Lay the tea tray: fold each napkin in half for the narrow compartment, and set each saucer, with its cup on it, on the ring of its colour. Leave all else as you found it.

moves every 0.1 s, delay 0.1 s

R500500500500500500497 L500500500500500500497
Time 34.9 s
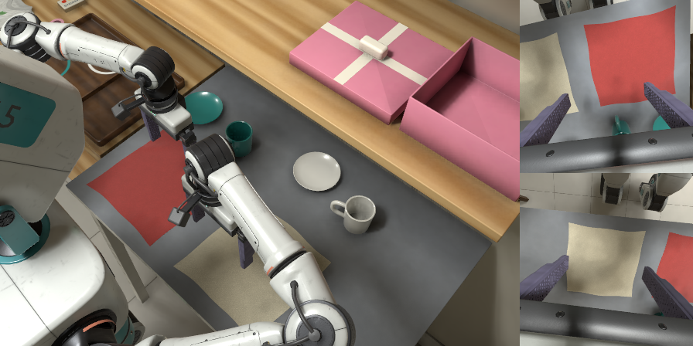C556 R480733369500600500431500572128e519677306 L451742428500600500431500572128e383683458

R501501500500502500500 L501501499500498500500
R504502500501505499489 L503502497499494501489
R507505499502509498500 L506503494497490502500
R510507498502513498492 L508504491496486503492
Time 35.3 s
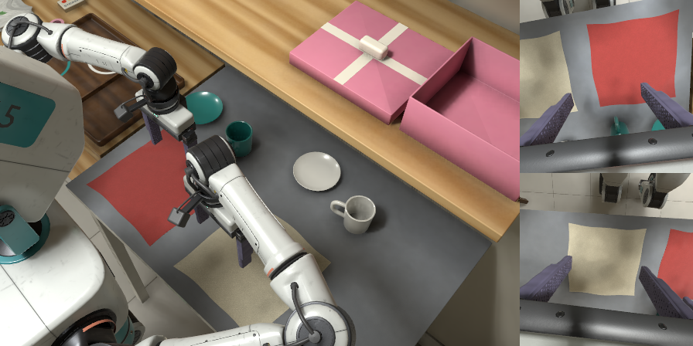C556 R481733369500600500434500575117e519677305 L452742427499600499428500570117e384683458

R511508498502515497500 L509504490496484503500
R512508498502517497493 L509505490496483503492
R512508498502517497500 L509505489495483503500
R513509498502517496492 L510505489495482502493
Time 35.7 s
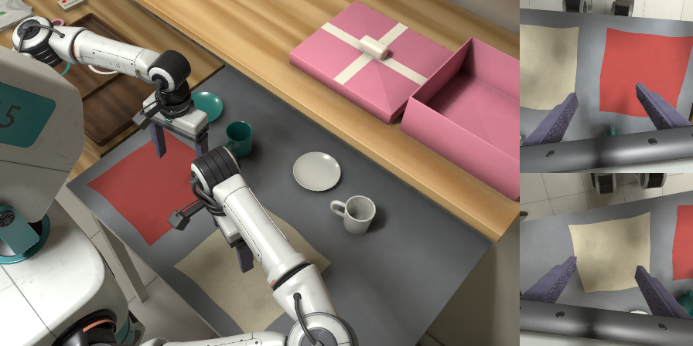C556 R486737368505600503455500589102e520678302 L456744423495600492412500548101e389684457

R513509498501517496500 L510505490495482502500
R512508498501517496492 L509505489495483502492
R512508498501517496500e500498497 L510505489495483501500
R512509498501517496492e499497499 L510505489494482500492
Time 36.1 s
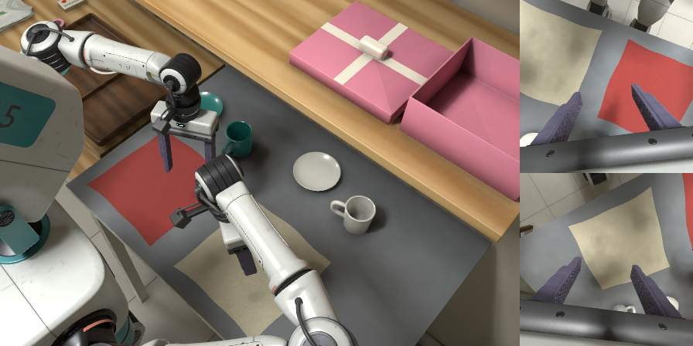C556 R492741367512599503479500598086e520679300 L460747418495598483403499523086e393686456

R512509498500516496500 L509505490494482500500
R512509499500516496492 L509505491495482500492
R512508499500517496500 L510505490495483500500e498501501
R513508498500517496492 L510505489494483499492
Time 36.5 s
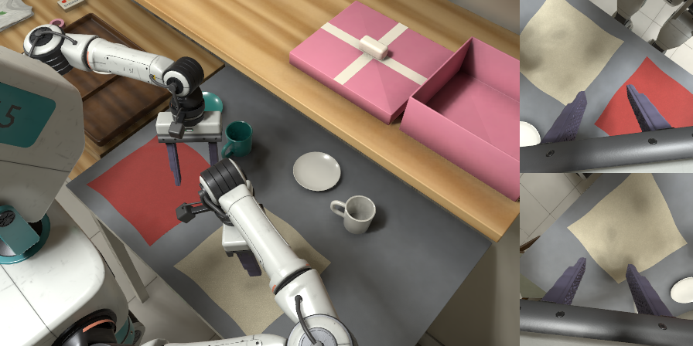C556 R497745367518598499505500600070e520679300 L464749413501597474400500496070e393689456

R513508498499517496500 L510504489494482499500
R512509498499517496492 L509505490494482499493
R512509498499517496500 L509505490495483498500
R512508498499516496492 L510505489495483497492
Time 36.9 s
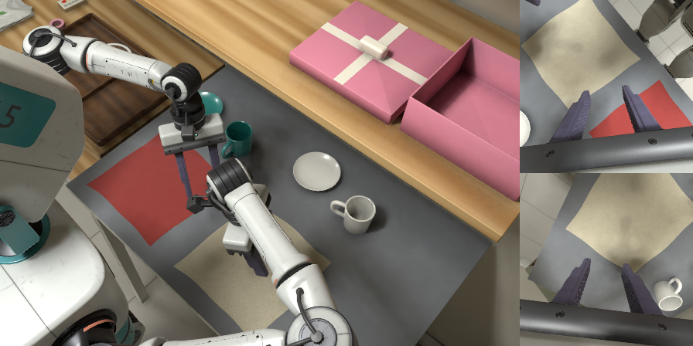C556 R503749366523597492531500595054e520679303 L468751409510594467405499469055e392690457

R512508498499516497500 L510505489495483497500
R512509498499517497493 L509505490495482497492
R513509498498517496500 L509505489495482497500
R512508499498516496496 L509505490496483497496
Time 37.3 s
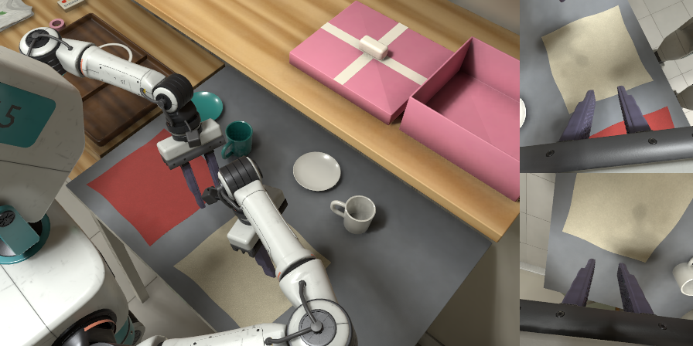C556 R508752365525596484554500584039e520681306 L473753404523591465416500445039e389692458

R510507499498514497500 L509504491496485497500
R508506498498511498500e499499506 L507503493497488497500
R505503499499507499500 L504502495498493498500
R502501500
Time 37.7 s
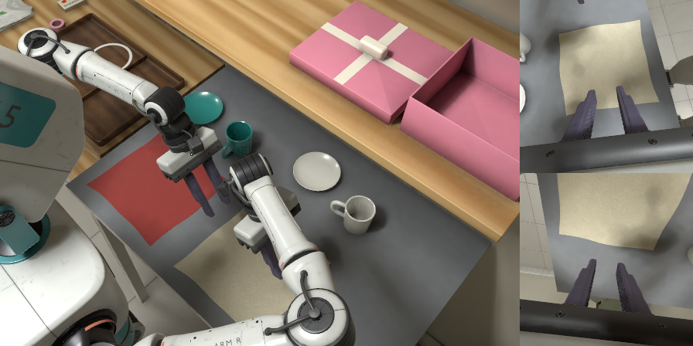C556 R512755364525594476569500572035e520682310 L476755400534588466429500429035e387693459

L500500500500499500500
hold
hold
hold
R500502500 L500503500
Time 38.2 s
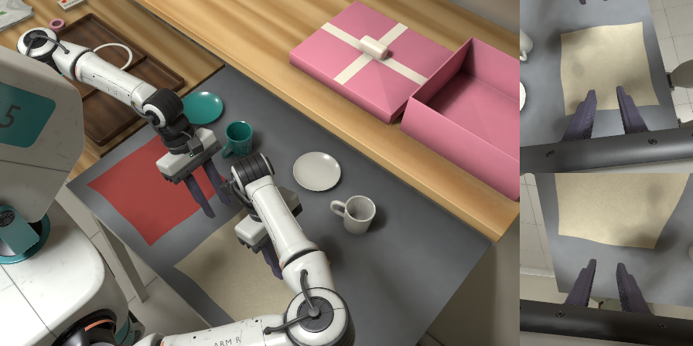C556 R513755364525594476570500572035e520681310 L476755400535588467430500428035e387693459

R500509500e500509500 L500509500e500506500
R500517500e500517500 L500517500e500515500
R500523500e500522501 L500523500e500521500
R500525500e500522501 L500525500e500522500
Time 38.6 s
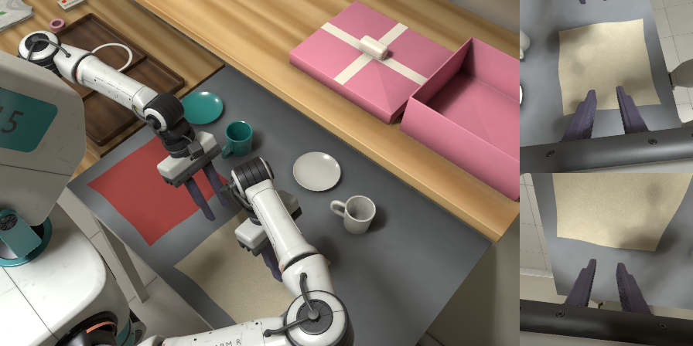C556 R513760364525594476570500572035e520685310 L476759400534588467430500428035e387696459

R500523500e500522500 L500523500e500522500
R500521500e500522500 L500521500e500522500
R500520500e500521500 L500520500e500521500
R500519500e500519500 L500519500e500520500
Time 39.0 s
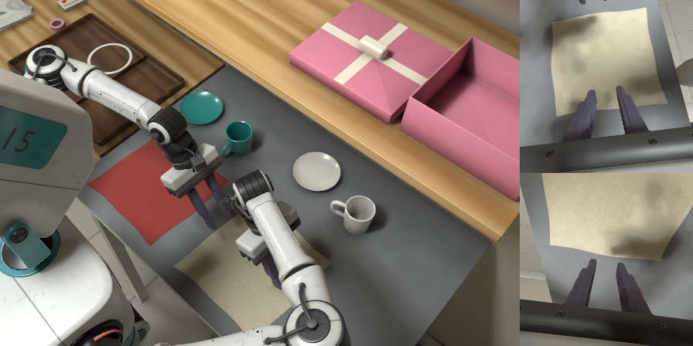C556 R513770364525594476570500572035e520695310 L476770400534588467430500428035e387706459

R500513500e499516499 L500513500e500516500
R500505500 L500505500
hold
hold
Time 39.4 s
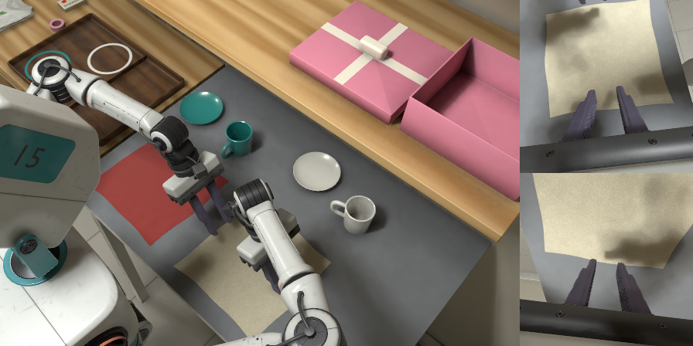C556 R513776364525594476570500572035e520702310 L476775400534588467430500428035e387713459

hold
hold
R500510500 L500510500
R500520500 L500520500
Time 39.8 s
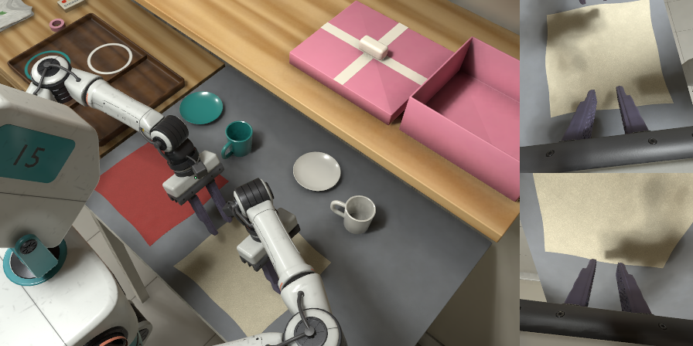C556 R513775364525594476570500572035e520701310 L476775400534588467430500428035e387712459

R500525500 L500525500
R500523501 L500524500
R500519500 L501519500
R500515500500500500489 L500514500500500500489
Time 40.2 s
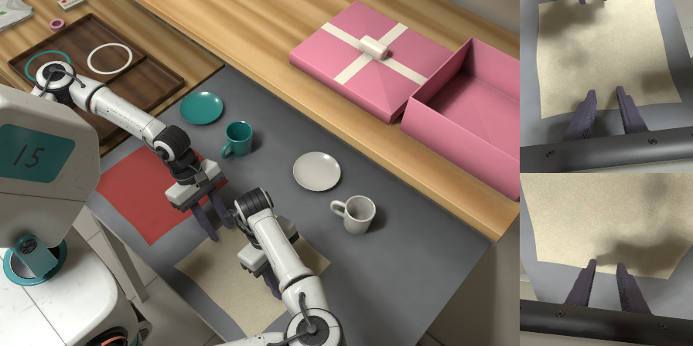C556 R513785364525594476570500572035e521706311 L476784400534588467430500428035e388717459

R500508500 L500507500
R500504500500499500490 L500504500500500500490
hold
R500504500500500501490 L500504501500500501490
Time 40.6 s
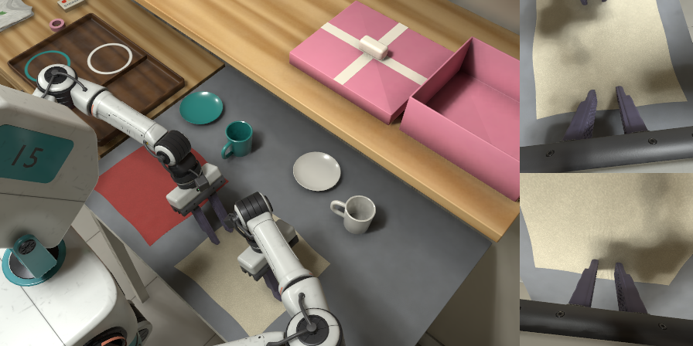C556 R513788364525594476570500572029e521707312 L476787400535588467430500428034e388719459

R500504500500500501490 L500504501500500501490
R500504500500500500490 L500504501500500500490
hold
R501504500500500501492 L499504500500500501492
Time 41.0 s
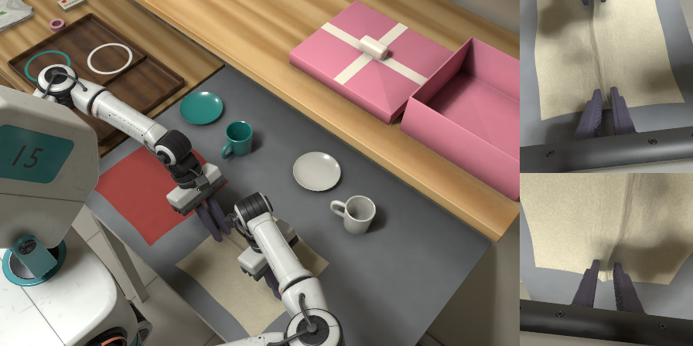C556 R513788365525594476570500572016e521707312 L476787400535587466430500428016e387719459

R501504500500500501492 L499504500500500501492
R500504499500500500492 L499504500500500501492
R500504499500500500495
hold
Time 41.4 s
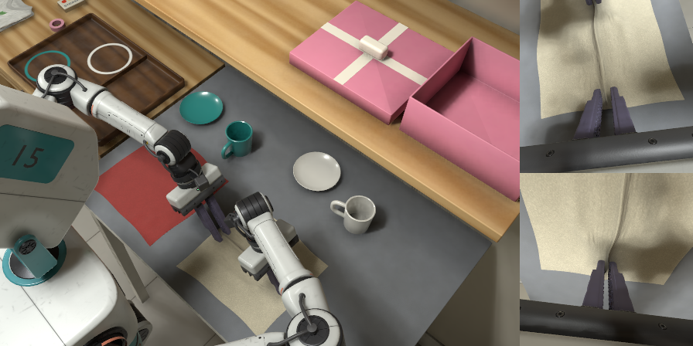C556 R513788365525594477570499572008e521707312 L476787400535587466430500428009e387719459

L499504500500501501495
hold
hold
hold
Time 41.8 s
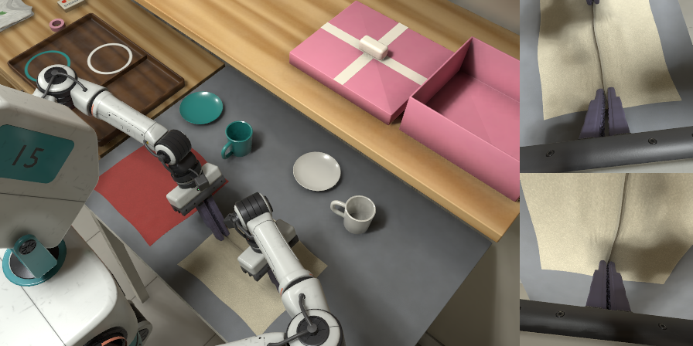C556 R513788365525594477570499572002e521707311 L476787400535587466430500429007e387719459

hold
hold
R500496499 L500497500
R500488499 L500488500
R500476499 L500476500
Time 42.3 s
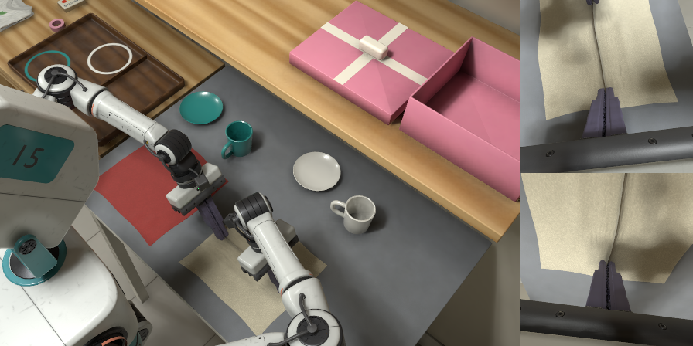C556 R513787365525594476570500572002e521707311 L476787400534587466430500429002e387719459

R500467500 L499468500
R500463500 L500463500
R500461500e495479497 L500461500
R500460500e492471497 L500460501
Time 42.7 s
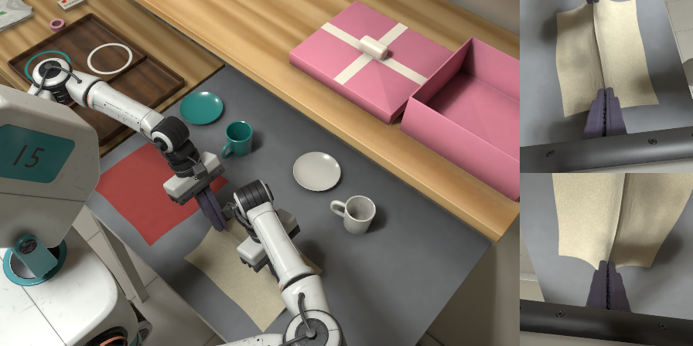C556 R513777365525594477570500572002e520702309 L476776400534587466430500429002e387713459

R500460500e488465497 L500460500
R500462499e487468497 L500461500
R500463500e487472497 L500463500
R500470500e488476498 L500470500
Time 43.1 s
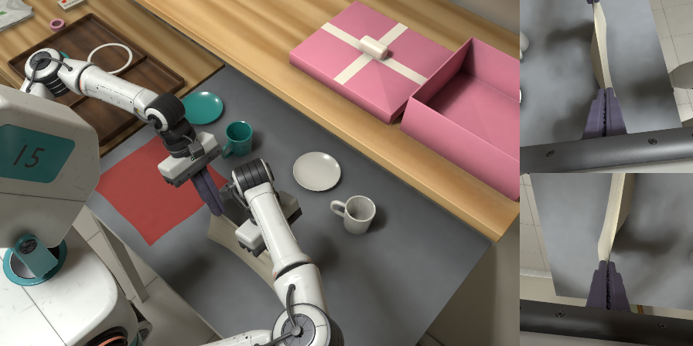C556 R513759365525594477570500572002e515688308 L476759400534587466430500429002e387705458

R500478500e492484499 L500478500
R500489500e496493500 L500489500
R500497500
hold
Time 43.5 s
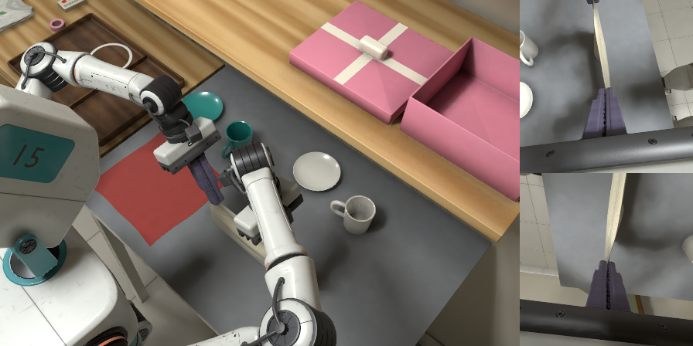C556 R513747364525594477570500572002e512681307 L476746400534588466430500429002e387701456

hold
hold
hold
hold
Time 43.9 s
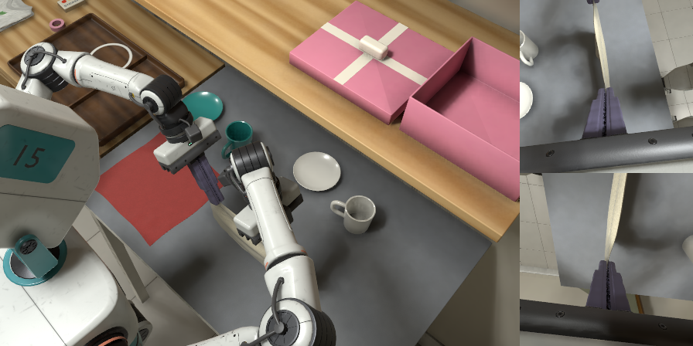C556 R513747364525594476570500572002e512681307 L476746400534587466430500429002e387701456

hold
hold
hold
hold
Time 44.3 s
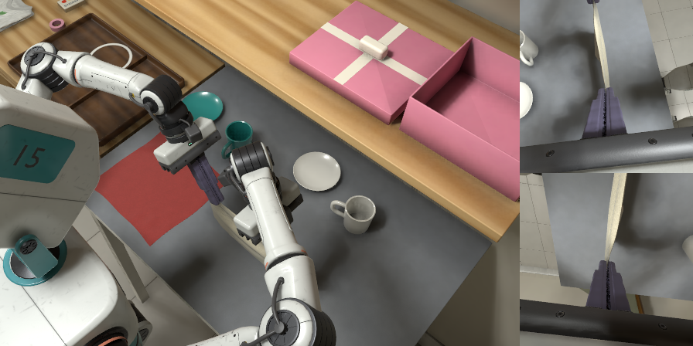C556 R513747364525594476570500572002e512681307 L476747400534587466430500429002e387701456

hold
hold
hold
B500500505
B501500514
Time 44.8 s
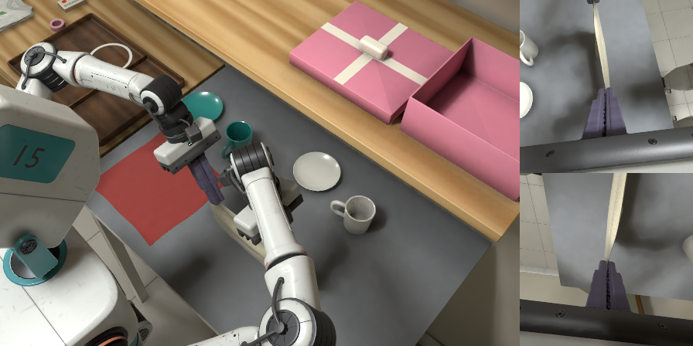C556 R513747365525594476569500572002e512681307 L476747400534587466430500429002e387701456

B502500526
R500500501 L500500501500499500500 B503500537
L499500501 B503500548
B504500557
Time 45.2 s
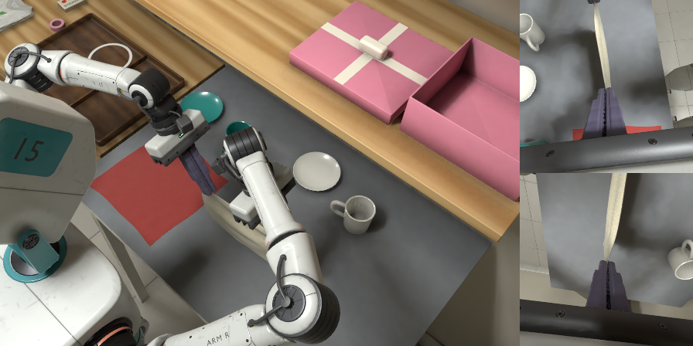C556 R510747376527594479563500578002e514681316 L470747408537588469437500422002e379701456

R499500501 B504500564
R500500501 L500500501 B505501570
B505501574
B505500576
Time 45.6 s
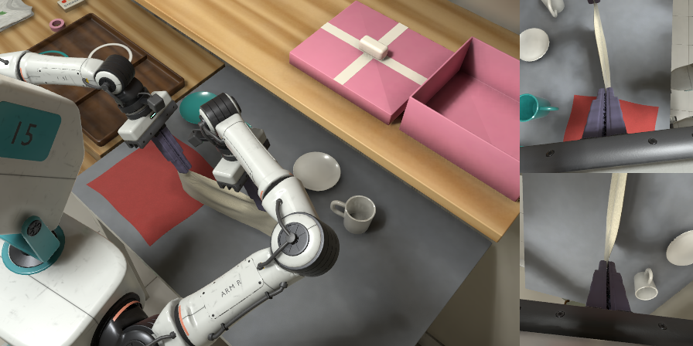C556 R500747400530594484546500589002e516681341 L455747423543588477454500411002e356701452

R500500500 B505500577
B505500576
L499500500 B505501573
B505501567
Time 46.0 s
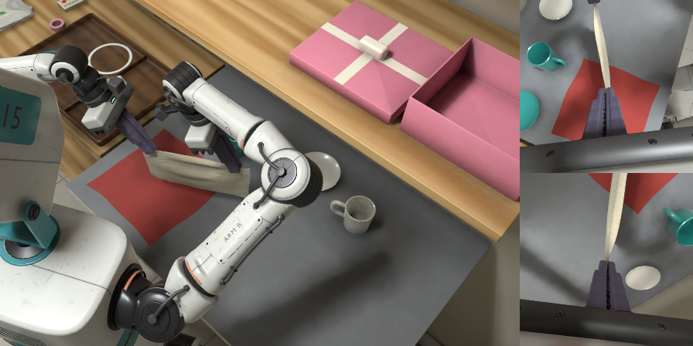C556 R483747424533594492524500597002e512681370 L434747436547587488476500403002e331701442

B504500561
B503500553
R501500499 L501500499 B503500543
L501500500500500501500 B502500532
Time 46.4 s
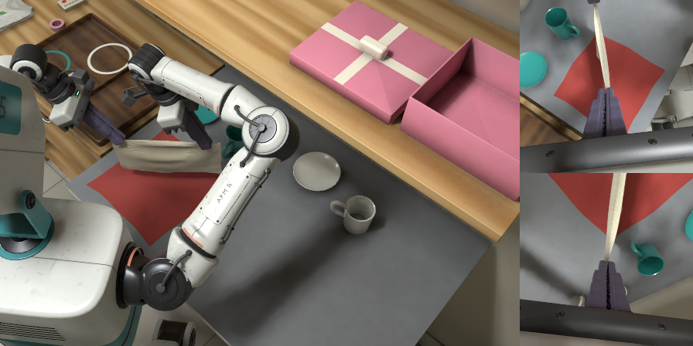C556 R467747440534594498507500600002e504681393 L416746443548587496493500400002e313701429

B501500521
B501500510
R501500499 L501500499
hold
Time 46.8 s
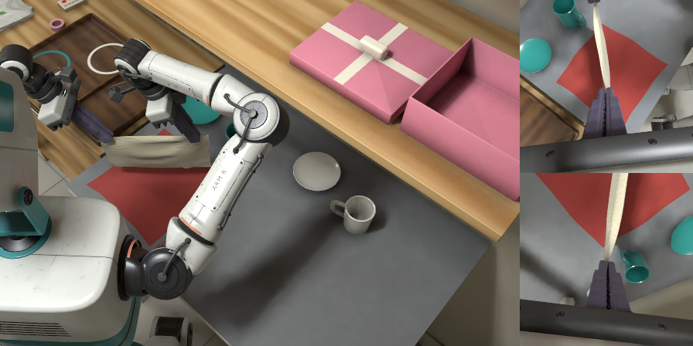C556 R461747444534594500501500600002e500681401 L410746444548588499499500400002e307701424

L500500500
hold
hold
hold
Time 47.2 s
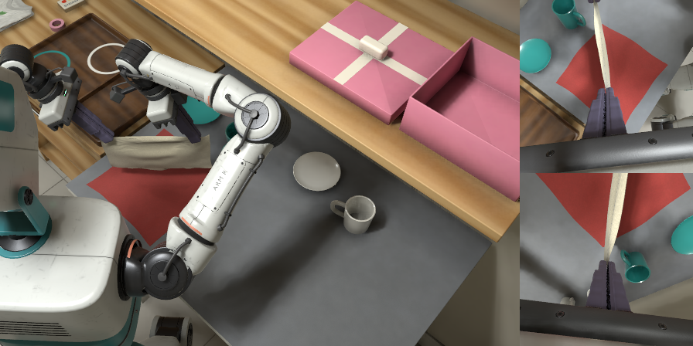C556 R462747443534594500501500600002e501681401 L411747444548588499499500400002e308701424

hold
hold
hold
hold
